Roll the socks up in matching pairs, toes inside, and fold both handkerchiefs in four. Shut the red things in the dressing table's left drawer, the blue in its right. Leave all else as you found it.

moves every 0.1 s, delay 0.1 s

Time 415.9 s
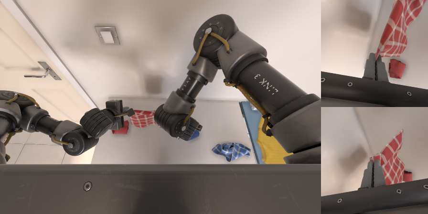C560 R518653328488579560490559420002e542558329 L466644331521574564502565424002e387600300 E500560

Le494524471
Le496525471
Le498525470
Le501524470
Le503523470
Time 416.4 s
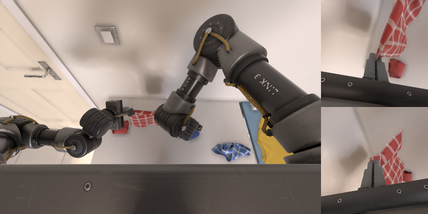C560 R518653328488579560490559420002e542558329 L466644331521574564502565424002e386613285 E500560

Le505524469
Le508523469
Le511523468
Le514523468
Le516522468
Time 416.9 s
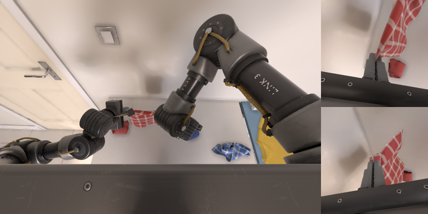C560 R518653328488579560490559420002e542558329 L466644331521574564502565424002e391626269 E500560

Le519521468
Le522521468
Le526520468
Le530519468
R500502498 L499502498499499500500e522512474
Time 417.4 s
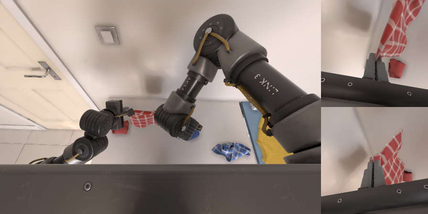C560 R518653328488579560490559420002e542558329 L466644331521574564502565424002e404637252 E500560

R501506494499500500500 L498507493498499502500e501502487
R501511490498500499500 L498513490497499503500e486495496
R500516487498500498500 L497519487494499504500
R500518487497500498500 L498521487492499505500
R501518490497500498500 L499520491492499506500
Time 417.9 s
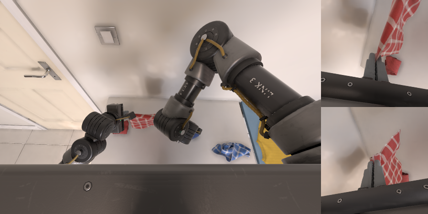C560 R518659323489581558491557419002e540564327 L465651326516579559500559419002e402636249 E500560

R502517496497500498500 L500516500493499505500
R502515502497500498500 L501514511493499504500
R502513508496500498500 L502513518493499503500
R501512515496500498500e537506509 L502512523493499503500
R501511519496500499500e544510507 L501512524493500504500
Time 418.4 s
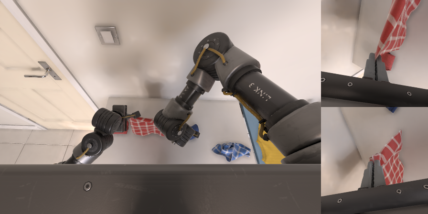C560 R519667324492584553493553415002e550569330 L465659330509587548498548412002e415640252 E500560

R501511521497500499500e543513505 L501513523494500503500
R501511521497500499500e539514502 L501513521495499502500
R501511519497500500500e533514499 L501514519495499502500
R501511517497500500500e527512498 L500514518496500502500
R501512517497500500500 L500514518496500501500
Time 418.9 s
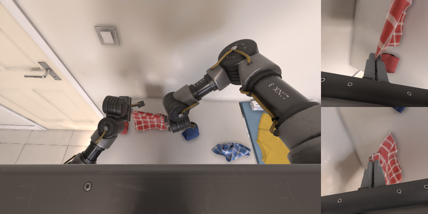C560 R519673335494588548493548412002e567576330 L466667342504592538496538408002e429642259 E500560

R501513517497500499500 L500515518496500501500
R501514516 L501515518495500502500
R500513515497500500500 L501515518495500502500
R500513515497500500500 L500515518496500501500
R501513516497500499500 L500516517497500501500
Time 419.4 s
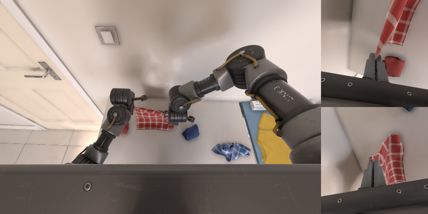C560 R520681344496590543493543410002e571579329 L466676352502596529495529404002e439641266 E500560

R501514515497500499500e504510497 L500516518497499501500
R501514515497500499500e505513496 L500516518
R501514514497500500500 L501516517498500500500
R501514515497500500500 L501516517
R501515514498500499500 L501516517499500500500
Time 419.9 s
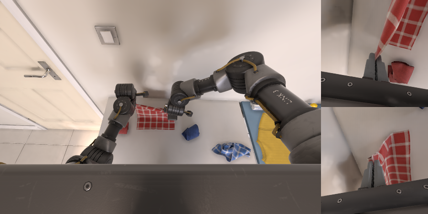C560 R520688352497592538494538408002e571584327 L467684361501597525495525403002e447638274 E500560

R501515514498500499500 L500517516499500500500
R500514515497500499500 L500517517499500500500
R500515514497500499500 L500517516498500500500
R500515514497500499500 L501517516
R501514513 L501516515499500501500
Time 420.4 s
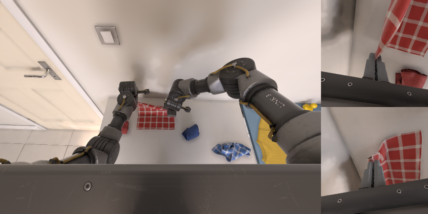C560 R520696359498594533495533406002e566588325 L467693370502598522495522403002e453633283 E500560

R501511509498500500500 L501513511
R501507506 L500508507499500500500
L500504503
hold
hold
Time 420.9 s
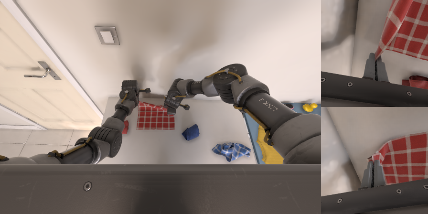C560 R521700363498595531495531405002e563591324 L467698374501598520495520402002e454629288 E500560

R500500500
R500500499 L500499498
R501500497499500500500 L500496495501500500500
R502500495498500500500 L500493490502500500500
R502499493497500499500 L501491485503500500500e499511480
